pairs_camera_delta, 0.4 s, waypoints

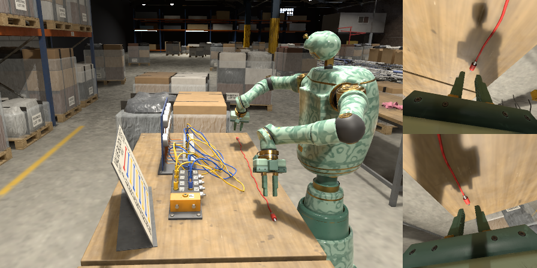R 223 -34 1960, -5 71 71, -100 -9 2, 24. L 246 212 1144, -1 98 -20, 99 4 14, 24. Base. Camera 610, 1 -96 -28

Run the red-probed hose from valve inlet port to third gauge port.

R: position x=+6 y=+32 z=+14 rotation rx=+6.7 ry=-2.6 rz=-5.2 | L: position x=+4 y=+29 z=+9 rotation rx=-5.9 ry=+5.5 rz=-3.0 | base forward=+0 left=+0 turn_left=+0.0
